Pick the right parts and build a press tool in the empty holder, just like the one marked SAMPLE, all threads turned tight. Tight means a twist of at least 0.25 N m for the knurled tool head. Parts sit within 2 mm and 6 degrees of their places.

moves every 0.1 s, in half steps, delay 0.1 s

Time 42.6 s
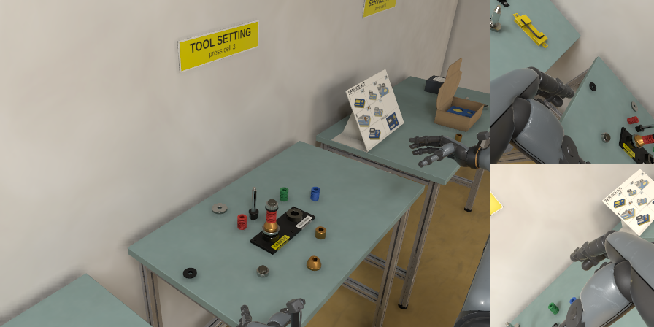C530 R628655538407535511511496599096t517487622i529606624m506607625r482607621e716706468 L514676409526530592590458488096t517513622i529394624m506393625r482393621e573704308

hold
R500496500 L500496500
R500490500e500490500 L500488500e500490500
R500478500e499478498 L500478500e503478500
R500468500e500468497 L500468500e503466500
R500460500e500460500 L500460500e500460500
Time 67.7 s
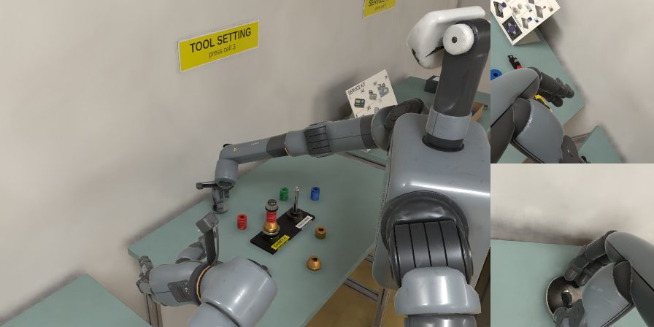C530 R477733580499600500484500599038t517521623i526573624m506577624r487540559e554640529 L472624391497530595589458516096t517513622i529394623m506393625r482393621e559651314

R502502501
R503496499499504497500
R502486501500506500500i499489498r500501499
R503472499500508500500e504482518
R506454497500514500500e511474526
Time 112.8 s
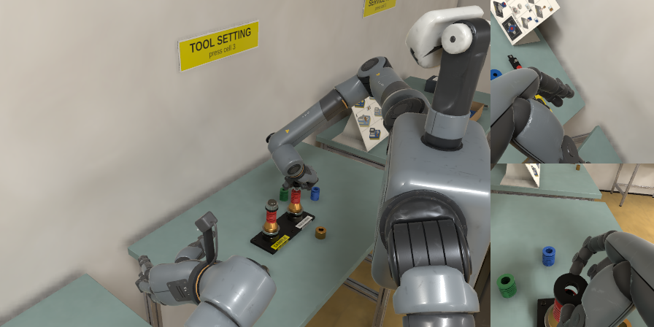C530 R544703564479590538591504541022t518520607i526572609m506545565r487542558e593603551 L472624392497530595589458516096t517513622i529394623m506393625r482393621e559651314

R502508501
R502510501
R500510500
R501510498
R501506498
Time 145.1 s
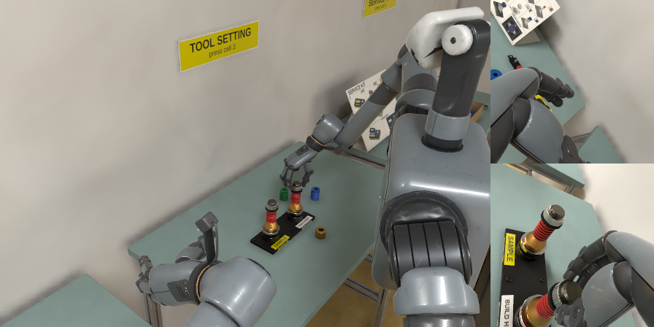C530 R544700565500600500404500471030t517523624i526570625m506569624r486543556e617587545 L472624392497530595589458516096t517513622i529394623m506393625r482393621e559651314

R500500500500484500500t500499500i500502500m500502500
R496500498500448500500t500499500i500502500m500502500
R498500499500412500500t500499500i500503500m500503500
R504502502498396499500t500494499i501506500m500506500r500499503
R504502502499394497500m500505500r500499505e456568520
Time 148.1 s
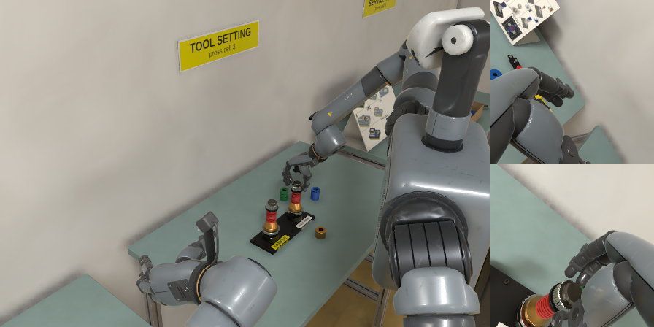C530 R544700565500600501424500565044t517516624i526577625m506577625r487540567e617583544 L472624392497530595589458516096t517513622i529394623m506393625r482393621e559651314

R499500502
Rt500503500i500497500m500497500
Rt500509500i499491500m500492500
Rt500512500i499488500m500488500
Rt500507499i500496499m500497499r500500499
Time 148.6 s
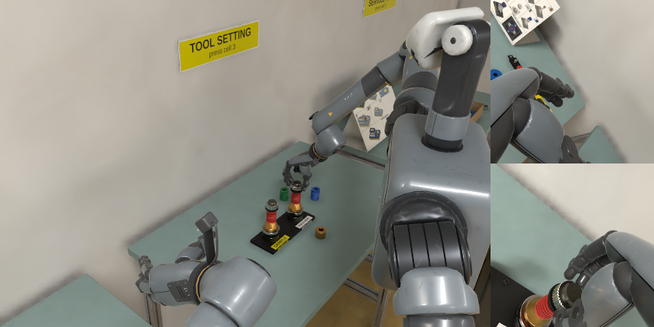C530 R544700565500600500424500565033t517521624i526570625m506571625r487540567e617583544 L472624392497530595589458516096t517513622i529394623m506393625r482393621e559651314

R500500500500502500500t501515496i500495498m500495498r500500497
R500500500500504500500t502526492i499490497m500491496
R499498502500504500500t502527492i499488497m500489496r500500497
R499498502500506500500t503527491i499485496m500486495r500500497
R499498502500514500500m500485495r500500497
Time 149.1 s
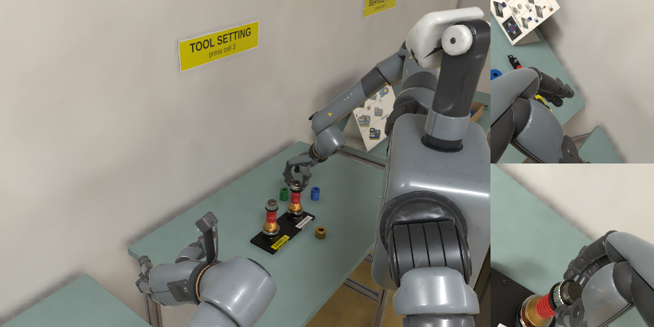C530 R544701565500600500427500568030t516524623i526570624m506571624r487541563e617583544 L472624392497530595589458516096t517513622i529394623m506393625r482393621e559651314

R500498500500550500500i499485496r500500497
R500498500500586500500r500500497
R498498499500604500500
R498498499501608498500r500501497e453542525
R500498500501608498500
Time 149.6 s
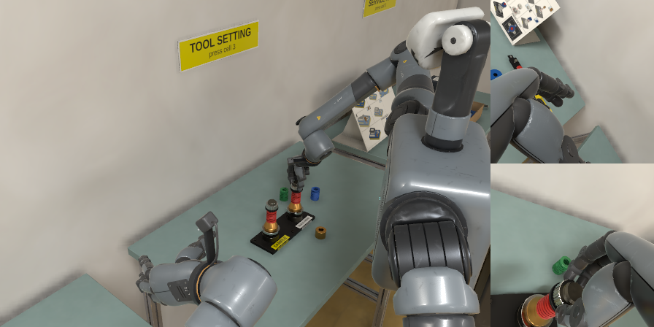C530 R544701565500600499493501600029t516524623i526570624m506570624r487541559e610591548 L472624392497530595589458516096t517513622i529394623m506393625r482393621e559651314

R500498500501606498500
R503498499501606498500m500486495r500501499
R501498498500608500500e443540509
R502498496500608500500
R502498496501606498500
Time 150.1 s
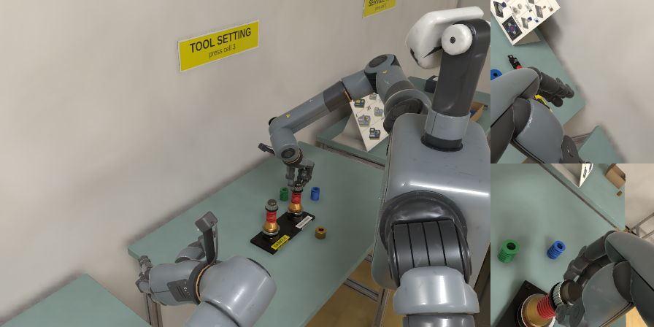C530 R544701565500600500581501559029t516524623i526570624m506570624r486542557e595602551 L472624392497530595589458516096t517513622i529394623m506393625r482393621e559651314

R502498496501606498500
R501498498500606500500
R504498497499604502500
R504498497499604502500
R502498496500606500500
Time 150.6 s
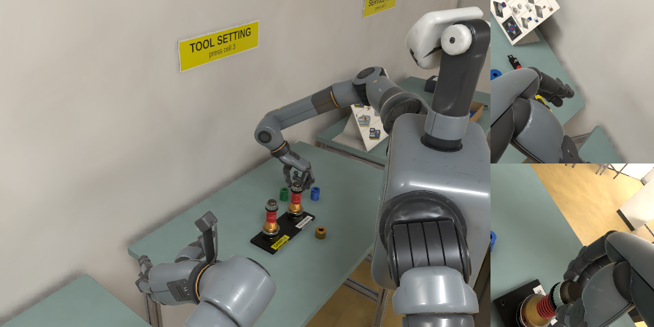C530 R544701565500600500593500464029t516524623i526570624m506570624r486542557e591610551 L472624392497530595589458516096t517513622i529394623m506393625r482393621e559651314

R501498498500606500500t505526492r500501500
R501500498500604500500
R501500498500604500500
R501498498502606501500e550478499
R501500498501606503500
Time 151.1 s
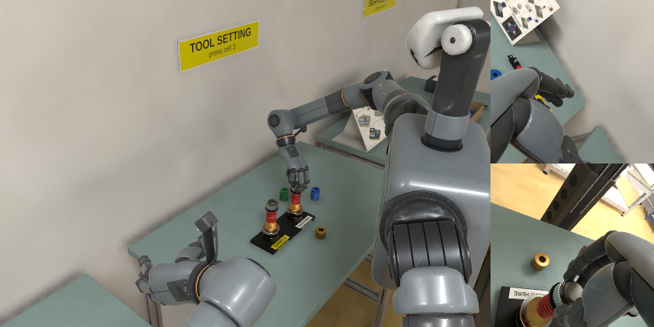C530 R544701565501600500519500402029t518524623i526570624m506570624r486543557e599611551 L472624392497530595589458516096t517513622i529394623m506393625r482393621e559651314

R501500498501606503500
R501498498499606502500
R499498497499606502500
R499498497501604503500
R497498496502600501500
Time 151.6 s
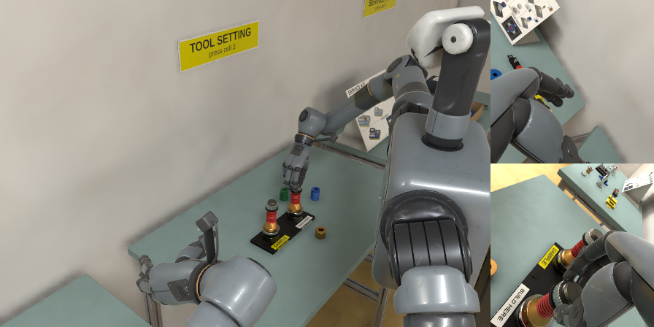C530 R544701565500600499428499431029t518524623i526570624m506570624r486543557e614597548 L472624392497530595589458516096t517513622i529394623m506393625r482393621e559651314

R497498496502594501500
R501498498502564501500
R504498497503526499500
R499498497
Rt502526492i499486497
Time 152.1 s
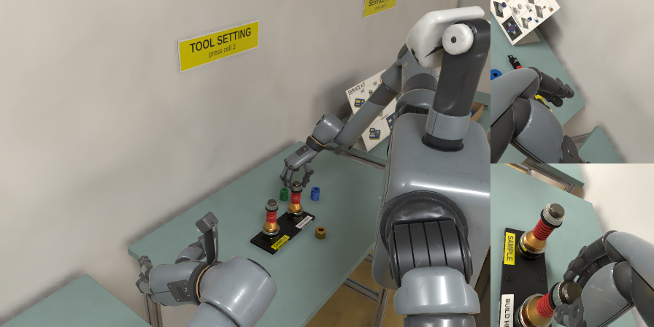C530 R544701565500600500404500472029t518524623i526570624m506570624r486543557e616587545 L472624392497530595589458516096t517513622i529394623m506393625r482393621e559651314

hold
Rt502524493i499488497m500489496
Rt501511498i500494499m500495499
R498498499500498500500t501500500i500500499m500500501
R498498499500494500500t500499500i500501500m500501500
R501500498500488500500t500499500i500502500m500502500
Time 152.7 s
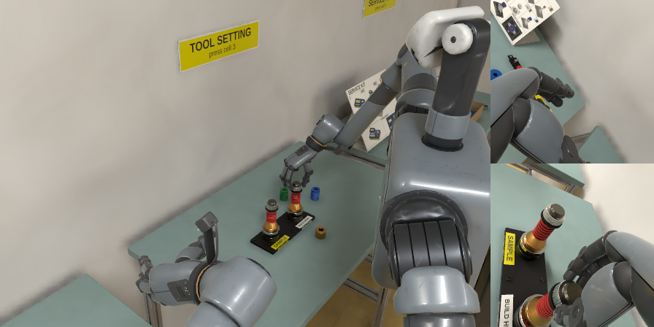C530 R544701565500600500404500471032t518522624i526571625m506571625r486543557e616587545 L472624392497530595589458516096t517513622i529394623m506393625r482393621e559651314

R499500497499460502500t500499499i500502500m500502499
R498500499499422502500t500497500i500504500m500504500
R502502501499398497500t499494500i500505500m500505500r500498504
R505502503500394496500r500497506e460570520
R504502502499394497500r500498507
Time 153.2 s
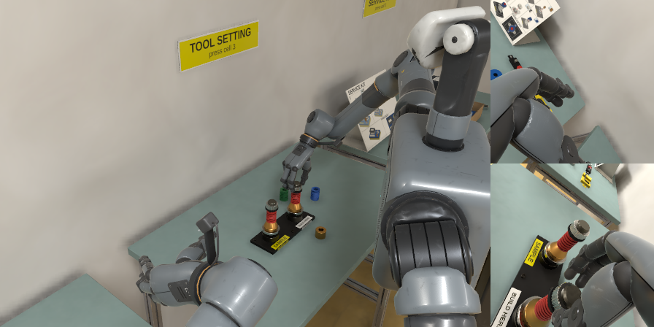C530 R544701564499600500439500421043t518516624i526576625m506576625r487542559e612601549 L472624392497530595589458516096t517513622i529394623m506393625r482393621e559651314

R500500500499392497500t499500500r500499506
R503500499499392497500t500501500r500500504
R503498499499394497500t500502500
R502500501501394498500r500500501
R500500500501392498500r500500501
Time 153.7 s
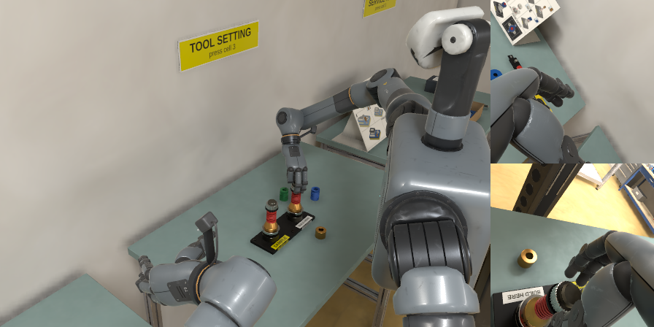C530 R544701565499600500533500406044t517516624i526577625m506577625r487540566e597612551 L472624392497530595589458516096t517513622i529394623m506393625r482393621e559651314

R500500500499392497500
R500500500501392498500
R500498500501392498500
R500498500501394498500
R500500500501394498500
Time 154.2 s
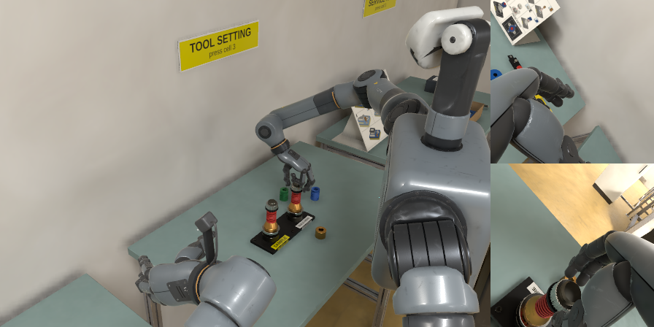C530 R544701565499600499598500478044t517516624i526577625m506577625r487540567e591609551 L472624392497530595589458516096t517513622i529394623m506393625r482393621e559651314

R499500502500392500500
R499500502500392500500
R500498500500394500500
R501498498501394498500
R501500498501394498500
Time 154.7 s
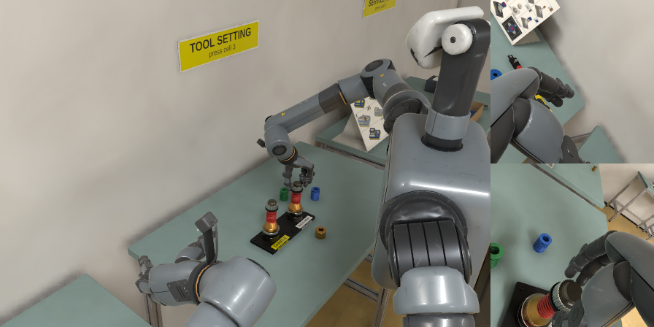C530 R544701565500600499570501571044t517516624i526577625m506577625r487540567e599601551 L472624392497530595589458516096t517513622i529394623m506393625r482393621e559651314

R500500500500394500500
R500500500499396502500
R501500498500396500500
R501500498500394500500
R500500500497394501500
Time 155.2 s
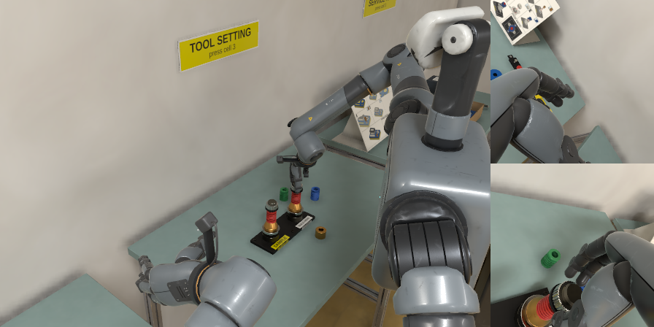C530 R544701565501600500477500597044t517516624i526577625m506577625r487540567e612588547 L472624392497530595589458516096t517513622i529394623m506393625r482393621e559651314

R502500501497396501500
R504498502499428502500
R502498501499470502500
hold
R499500502
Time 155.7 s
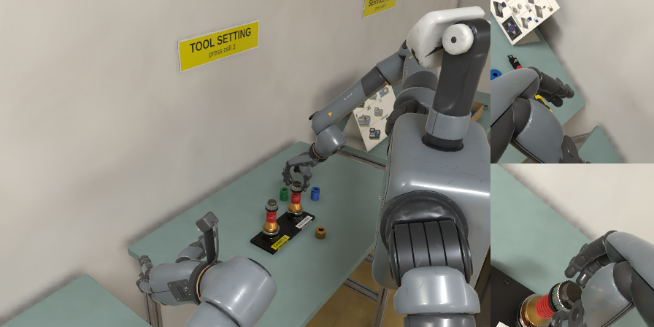C530 R544700565500600500424500565044t517516624i526577625m506577625r487540567e617583544 L472624392497530595589458516096t517513622i529394623m506393625r482393621e559651314

Rt500501500i500499500m500499500
Rt500507500i499493500m500493500
Rt500512500i499488500m500488500
R500502500500502500500t500502500i500499500m500499500
Rt501509498i500498499m500498498r500500498
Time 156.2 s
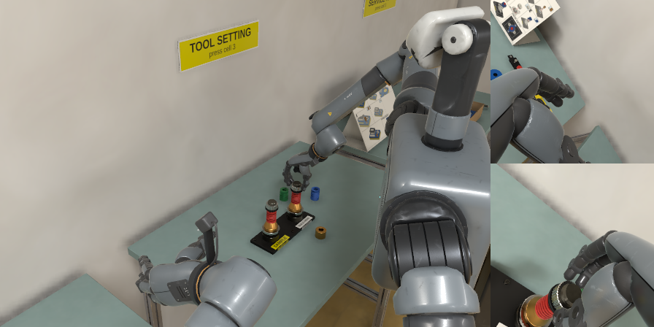C530 R544700565500600500424500565032t517521624i526570625m506570625r487540567e617583544 L472624392497530595589458516096t517513622i529394623m506393625r482393621e559651314

R500500500500502500500t502520495i500494498m500494497r500500497
R499500502500504500500t502528491i499488496m500488495
R499500502500506500500t502525492i499488497r500500497
R499498502500510500500t503526492i499485497m500486496r500500497
R499498502500538500500
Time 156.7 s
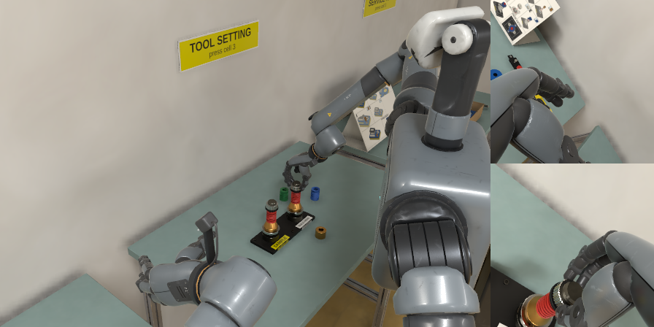C530 R544701565500600500427500568029t516525623i526571624m506571624r487541563e617583544 L472624392497530595589458516096t517513622i529394623m506393625r482393621e559651314

R499500502500578500500r500500497
R500500500502600501500i499486496m500486495
R500500500502606501500
R500500500500608500500i499487496m500487495r500501497e443546522
R500500500499608497500
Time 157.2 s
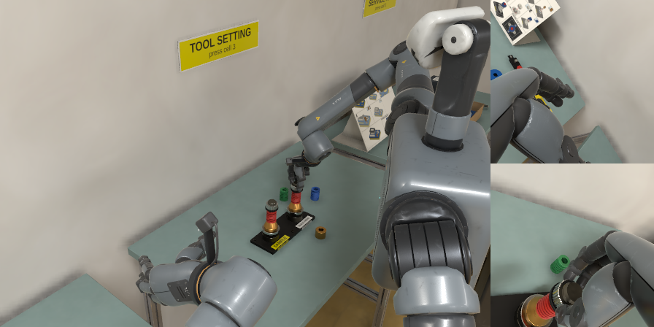C530 R544701565499600500496500600029t516524623i526570625m506570624r487541560e608592549 L472624392497530595589458516096t517513622i529394623m506393625r482393621e559651314

R500500500501606498500
R501500498501608498500
R501500498500608500500r500501499
R501500498500606500500
R504500497498606499500
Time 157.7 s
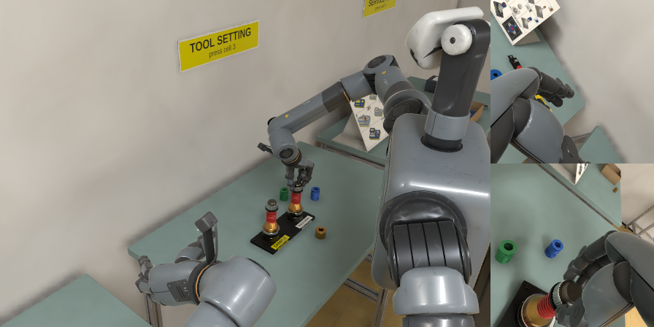C530 R544701565499600500583500556029t516524623i526570624m506570624r487542557e594604551 L472624392497530595589458516096t517513622i529394623m506393625r482393621e559651314

R502500496498606499500
R502500496500604500500
R502500496500604500500
R502500496500606500500
R501500498500606500500
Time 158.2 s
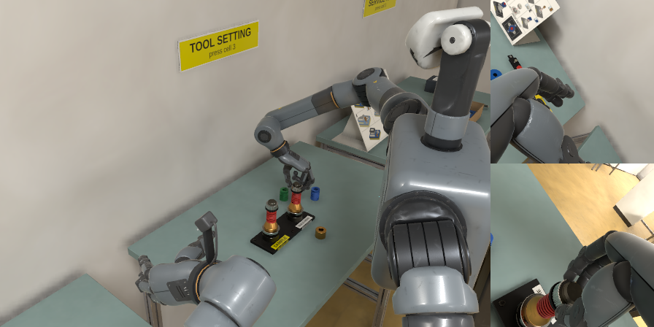C530 R544701565500600500592500460029t517524623i526570624m506570624r486542556e591612551 L472624392497530595589458516096t517513622i529394623m506393625r482393621e559651314

R501500498500604500500
R503500499502604501500
R503500499501606503500
R501500498499606502500e556470496
R501500498499606502500
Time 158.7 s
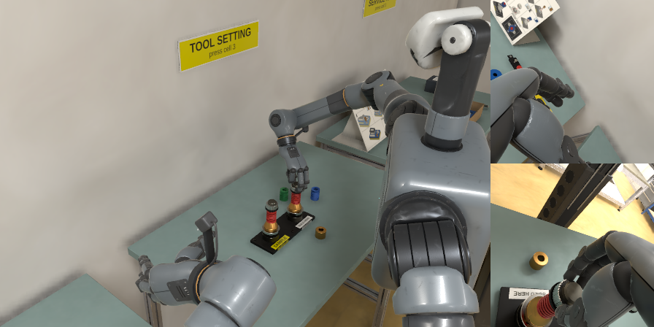C530 R544701565500600500515500401029t516524623i526570624m506570624r486542556e602610551 L472624392497530595589458516096t517513622i529394623m506393625r482393621e559651314

R499500497502606501500
R499500497502606501500
R499500497501604503500
R496500498501600503500
R496498498501596503500t504527491
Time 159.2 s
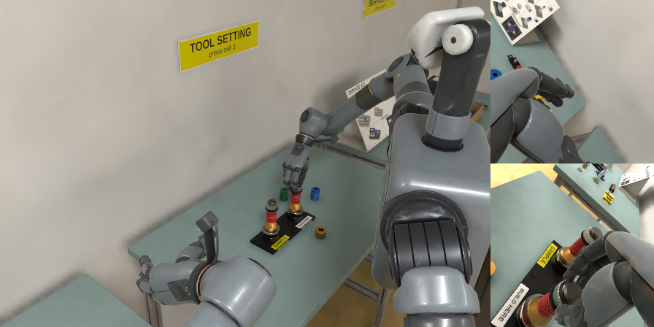C530 R544701565500600500425500433029t516524623i526570624m506570624r486542556e615594548 L472624392497530595589458516096t517513622i529394623m506393625r482393621e559651314

R499500497502576501500
R501500498503538499500
R501500498502510501500
R499500497
hold
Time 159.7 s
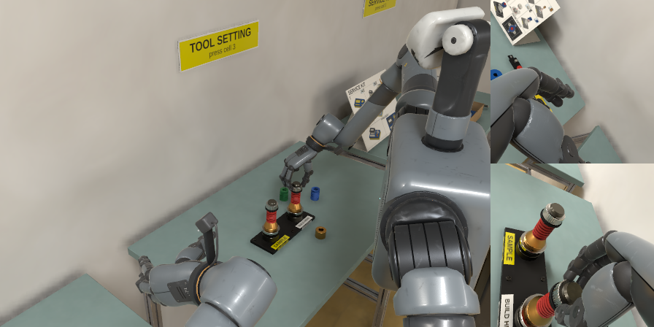C530 R544701565500600500404500473029t517524623i526570624m506570624r486542556e617587545 L472624392497530595589458516096t517513622i529394623m506393625r482393621e559651314

hold
R498500499500498500500t502515496i499492498m500493498
R498500499500496500500t500501500i500499500m500499500
R498500499500492500500t500499500i500501500m500501500
R498500499500482500500t500499500i500502500m500502500
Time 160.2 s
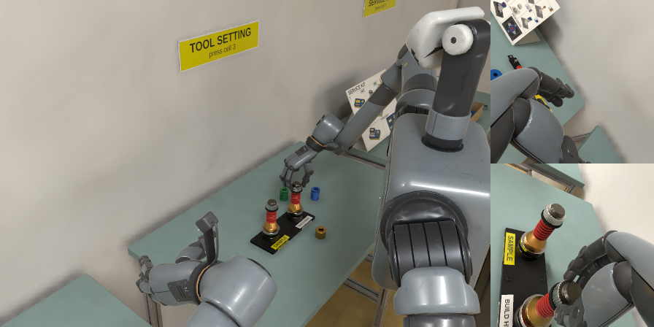C530 R544701565500600500405500470032t517522623i526570624m506570624r486542556e616587545 L472624392497530595589458516096t517513622i529394623m506393625r482393621e559651314

R498500499499450502500t500499500i500502500m500503500
R500500500500416500500t500499500i500503500m500503500
R504502502499400497500t499494500i501505500m500506500r500499503
R504502502499394497500m500504500r500499505
R502502501499392497500t499495500r500499505e446564517
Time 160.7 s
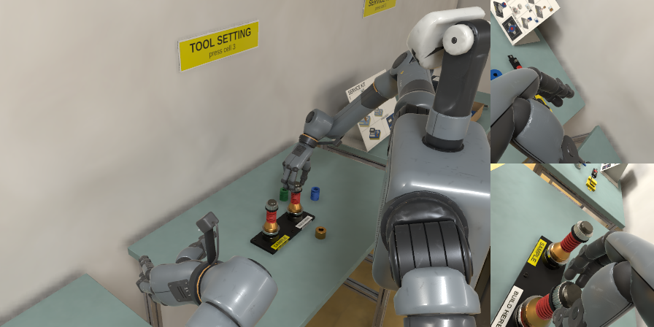C530 R544701565499600500442499419041t517517624i526575624m506576624r487542558e612602549 L472624392497530595589458516096t517513622i529394623m506393625r482393621e559651314

R500500500501392498500t500499500r500499506
R500498500501392498500t500501500r500499505
R501498498499394497500r500499504
R500498500499394497500
R499500502501392498500r500500501
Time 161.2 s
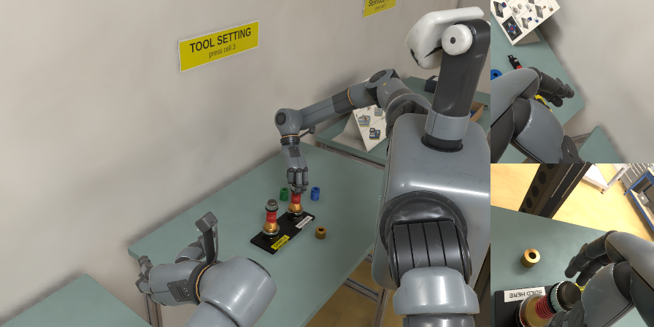C530 R544701565499600499538500407044t517516624i526577624m506577624r487540566e596612551 L472624392497530595589458516096t517513622i529394623m506393625r482393621e559651314

R499500502501392498500r500500501
R500498500501392498500
R500498500501392498500
R500498500501392498500
R500498500501392498500
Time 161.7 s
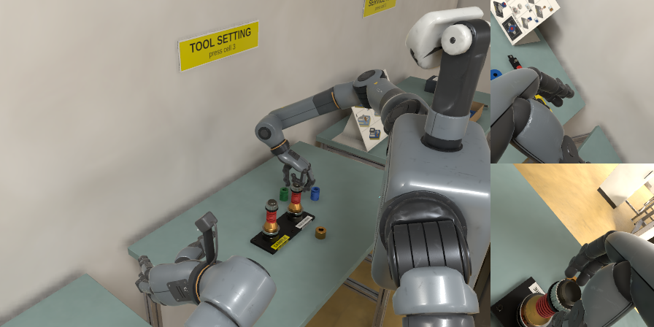C530 R544701565499600500599501483044t517516624i526577624m506577624r487540567e591609551 L472624392497530595589458516096t517513622i529394623m506393625r482393621e559651314

R500500500500396500500
R500500500498432499500
hold
R498500499500496500500
hold
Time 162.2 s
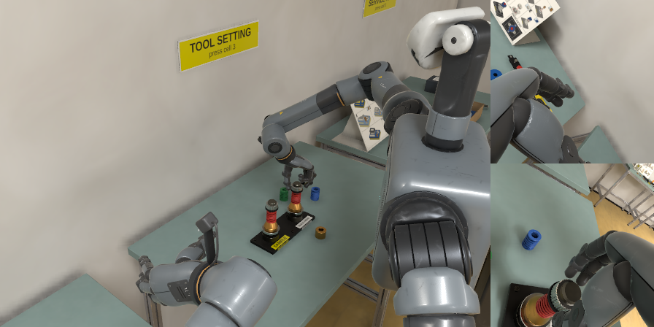C530 R544701565500600499591500542044t517516624i526577624m506577624r487540567e594605551 L472624392497530595589458516096t517513622i529394623m506393625r482393621e559651314

Rt500502500i500498500m500498500
R500500500500502500500t500508500i499493500m500492500
Rt500512500i499489500m500488500
R500498500500502500500t500502500i500499500m500499500
Rt501509498i500497499m500498499r500500499
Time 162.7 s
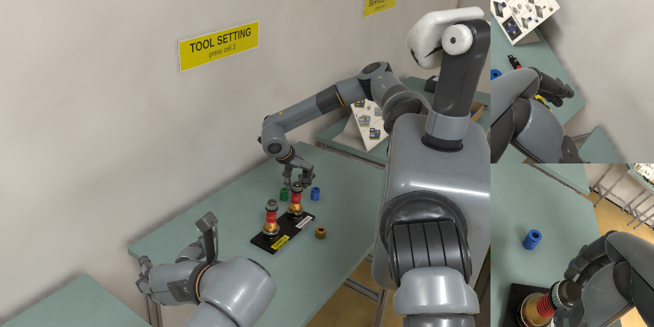C530 R544701565500600499591500542032t516522624i526571625m506570625r487540567e594606551 L472624392497530595589458516096t517513622i529394623m506393625r482393621e559651314

R499500502500502500500t502520495i499492498m500494497r500500497
R500500500500504500500t503527492i499487497m500488496
R500498500500506500500i499487497r500500497
R502498501500512500500t503527491i499484496m500486495r500500497
R502500501500538500500r500500497
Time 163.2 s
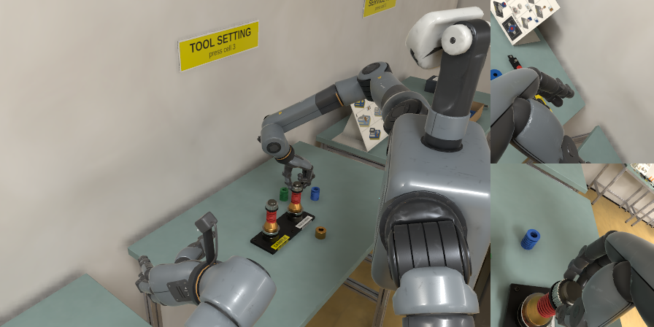C530 R544701565500600499593500538029t516525623i526571624m506570624r487540563e593606551 L472624392497530595589458516096t517513622i529394623m506393625r482393621e559651314

R502500501500568500500r500500497
R501500498500582500500r500500497
R501500498500584500500
R501500498500584500500t505527491r500501498e494512499
R503500499500584500500
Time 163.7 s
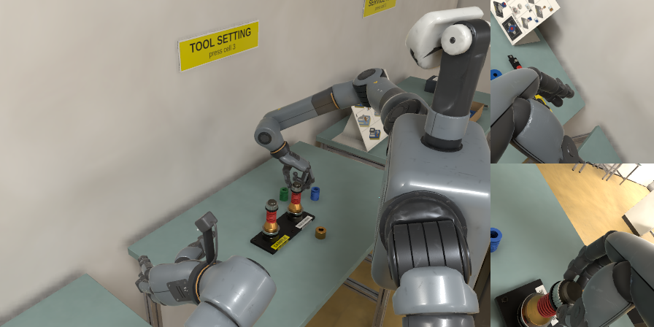C530 R544701565500600499596500473029t515525623i526570624m506570624r487540559e591611551 L472624392497530595589458516096t517513622i529394623m506393625r482393621e559651314

R501500498500584500500
R501500498500580500500r500501499
R501500498500552500500
hold
Rt508527492i499487497r500501499
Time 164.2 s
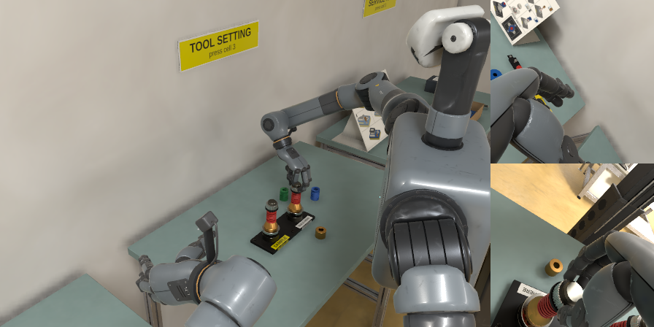C530 R544701566500600500562500421029t513524623i526569624m506570624r487542557e593613551 L472624392497530595589458516096t517513622i529394623m506393625r482393621e560651314

hold
R499500497500504500500
R499500497502536501500
R499500497502572501500
R501500498499588502500t508526492m500488496
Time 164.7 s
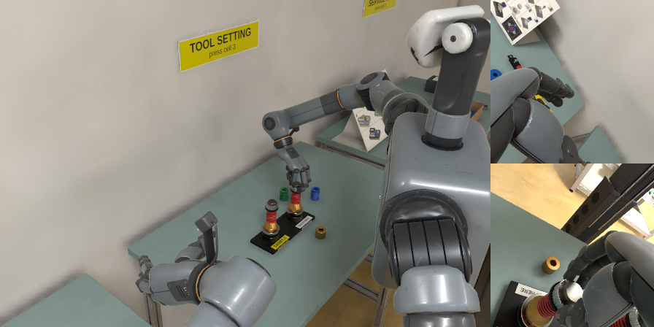C530 R544701565500600501546500411029t514524623i526570625m506570624r486543556e597612551 L472624392497530595589458516096t517513622i529394623m506393625r482393621e560651314

R499500497499592502500
R498500499500594500500
R503500499500590500500t511525492m500492497
R509500500502560501500t512523493m500498500
Rt510517495m500500501 L504498500
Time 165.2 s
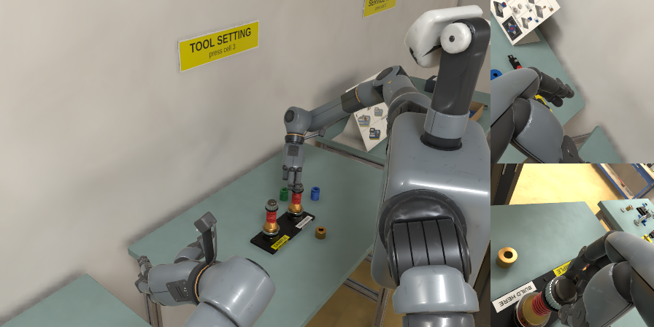C530 R543701565500600500466500406020t513529622i526571625m506560621r486543556e609606550 L471624392497530595589458516096t517513622i529394623m506393625r482393621e560651314

R511500497500504500500t510515496i499486496
Rt510513497
Rt508511498i499490498m500501500
R514500496t503504499i500496499
Rt499500500i500501500
